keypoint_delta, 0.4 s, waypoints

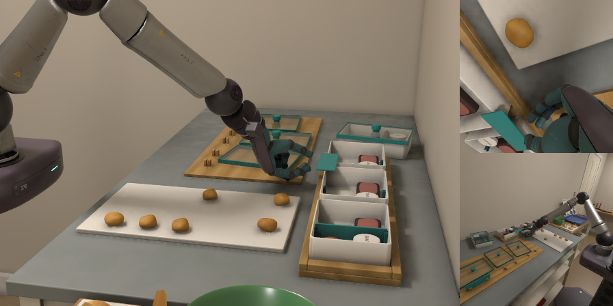R 163 409 1267, 94 18 30, -21 98 4, 15, tips 15 32 125, 23 61 125, 6 62 125, -10 40 66, -21 39 59. Base. Camera 1322, 0 30 96, 100 0 0

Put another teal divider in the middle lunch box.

R532501493499504501501495501t500500500i500500500m500500500r500499500l500500500 B500500500
